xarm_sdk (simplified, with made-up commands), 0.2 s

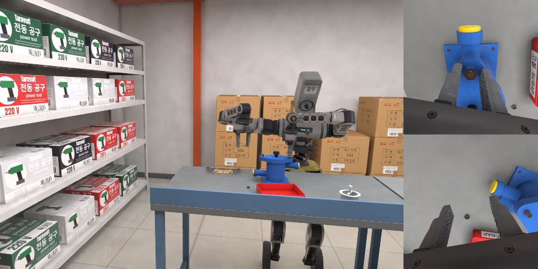R 389 -356 1047, 0 0 -100, -59 80 0, 52. L 376 -93 1003, 0 0 -100, 98 -21 0, 26. Base. Camera 2009 -240 1384, -96 -21 -17, -22 98 1
right.set_servo_cartesian([389.1, -355.8, 1047.4, -180.0, -0.2, -143.6])
right.set_gripper_position(403)
left.set_servo_cartesian([375.8, -92.7, 1002.7, -179.9, 0.1, 77.9])
left.set_gripper_position(203)
base.move(0.0, 0.0, 0.0)

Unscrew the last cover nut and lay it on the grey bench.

right.set_servo_cartesian([388.9, -356.0, 1047.6, -180.0, -0.2, -143.6])
left.set_servo_cartesian([375.6, -92.7, 1002.0, -180.0, 0.2, 50.9])
base.move(0.0, -0.1, 0.0)
